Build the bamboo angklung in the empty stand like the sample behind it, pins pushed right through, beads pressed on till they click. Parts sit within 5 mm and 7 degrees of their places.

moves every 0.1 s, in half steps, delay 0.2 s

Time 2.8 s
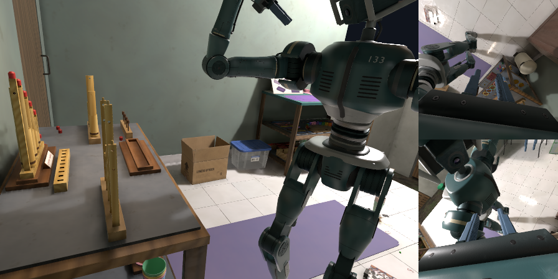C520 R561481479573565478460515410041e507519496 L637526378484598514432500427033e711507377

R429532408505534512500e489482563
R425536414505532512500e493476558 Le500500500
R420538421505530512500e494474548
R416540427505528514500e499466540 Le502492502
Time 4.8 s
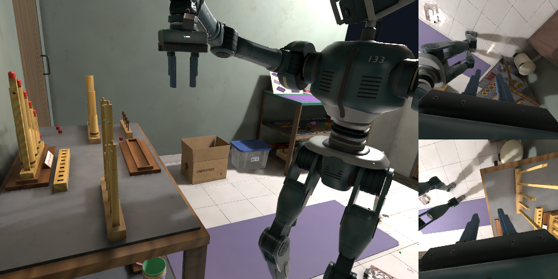C520 R485528420502600498410501457041e512499486 L637526378484598514433500426033e712507377

R498498498
hold
hold
hold
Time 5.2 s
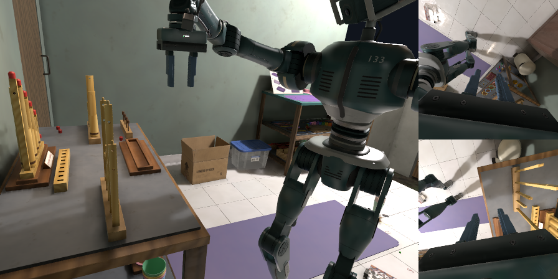C520 R484528419500600500410500457041e514498483 L637526378484598514433500426033e712507377

hold
B502497500
B503493500
R498502500 B505489499
B506485499
B508482499
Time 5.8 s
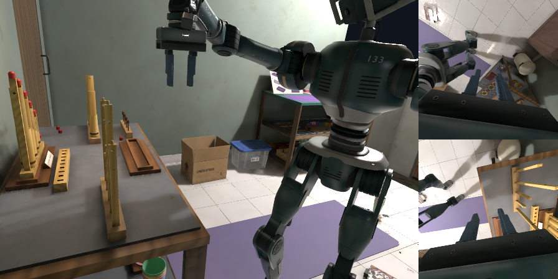C520 R483527419500600500410500457041e513498483 L636526378484598514433500426033e711507378

B509479500
B510477499
B511474499
B513471499
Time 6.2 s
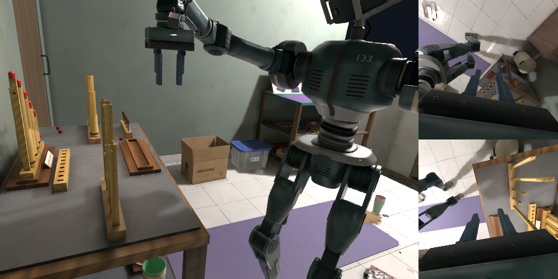C520 R475528422500600500410500457041e505498486 L628526380484598514433500426033e703507380

B514468499
B515467498
B515465498
B516463498
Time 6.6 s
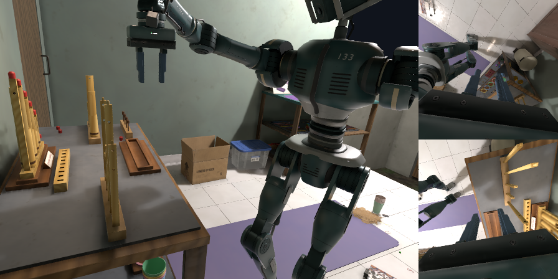C520 R462528427500600500410500457041e493498490 L615526385484598514432500426033e690507384

B517462499
B517461499
B517461498
B517460498
